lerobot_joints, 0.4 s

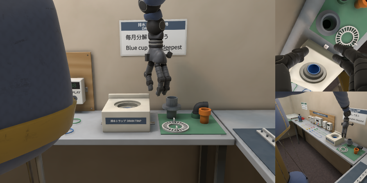R joints 103 -8 -125 74 -57 22 -75, 807 220 144, 0 0 -100, -35 -94 0, 63, tips 0 -44 177, 15 42 179, -15 42 179. Torso joints 840. Base. Camera 37 -368 373, 72 65 -24, 67 -75 -2
{"j1.pos": 102.8, "j2.pos": -8.3, "j3.pos": -124.9, "j4.pos": 73.9, "j5.pos": -57.2, "j6.pos": 21.6, "j7.pos": -75.0, "grip.pos": 41, "thumb_x.pos": 0.0, "thumb_y.pos": -43.7, "thumb_z.pos": 177.0, "index_x.pos": 15.2, "index_y.pos": 41.9, "index_z.pos": 178.6, "middle_x.pos": -15.2, "middle_y.pos": 42.1, "middle_z.pos": 178.5, "t1.pos": 840.3, "forward.pos": 0.0, "left.pos": 0.0, "turn_left.pos": 0.0}

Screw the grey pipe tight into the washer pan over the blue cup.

{"j1.pos": 101.9, "j2.pos": -6.7, "j3.pos": -126.7, "j4.pos": 68.6, "j5.pos": -57.5, "j6.pos": 23.6, "j7.pos": -96.6, "grip.pos": 42, "thumb_x.pos": 0.0, "thumb_y.pos": -44.1, "thumb_z.pos": 177.1, "index_x.pos": 15.2, "index_y.pos": 42.1, "index_z.pos": 178.5, "middle_x.pos": -15.2, "middle_y.pos": 42.3, "middle_z.pos": 178.5, "t1.pos": 839.5, "forward.pos": 0.2, "left.pos": 0.0, "turn_left.pos": 0.0}
